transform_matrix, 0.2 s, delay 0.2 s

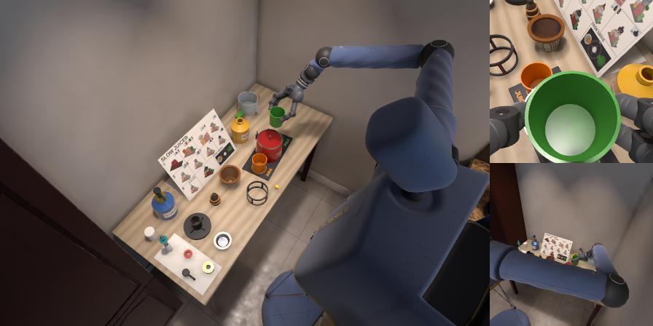R 720 -448 298, 19 62 -76, 95 -30 0, 73, tips 0 -48 176, 15 48 178, -15 47 178. Base. Camera 103 435 1418, 39 -40 -83, -72 -69 0
matrix: 0.235 0.952 0.194 0.720 0.727 -0.305 0.615 -0.448 0.645 -0.003 -0.764 0.298; gripper: 0.073; thumb: 0.000 -0.048 0.176; index: 0.015 0.048 0.178; middle: -0.015 0.047 0.178
base: 0.000 0.000 0.000

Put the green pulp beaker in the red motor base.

matrix: 0.261 0.941 0.215 0.748 0.726 -0.338 0.599 -0.518 0.637 0.000 -0.771 0.245; gripper: 0.058; thumb: 0.000 -0.038 0.175; index: 0.015 0.039 0.177; middle: -0.015 0.039 0.177
